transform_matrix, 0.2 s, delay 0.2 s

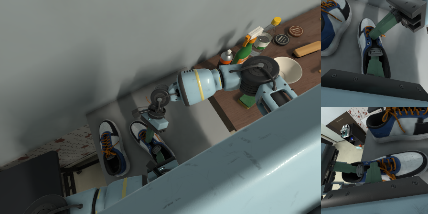R 450 11 101, -34 66 -66, 93 16 -32, 0. L 375 11 92, 67 -14 -73, -19 -98 2, 0. Base. Camera 307 -37 744, 33 -11 -94, -59 -80 -11
right matrix: 0.109 0.933 -0.344 0.450 0.731 0.160 0.664 0.011 0.674 -0.324 -0.664 0.101; gripper: 0.000
left matrix: 0.716 -0.191 0.671 0.375 -0.129 -0.981 -0.142 0.011 0.686 0.016 -0.727 0.092; gripper: 0.000
base: 0.000 0.000 0.000

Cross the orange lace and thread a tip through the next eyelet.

right matrix: 0.108 0.932 -0.346 0.449 0.732 0.161 0.662 0.014 0.672 -0.325 -0.665 0.102
left matrix: 0.715 -0.192 0.673 0.375 -0.129 -0.981 -0.143 0.011 0.688 0.015 -0.726 0.092
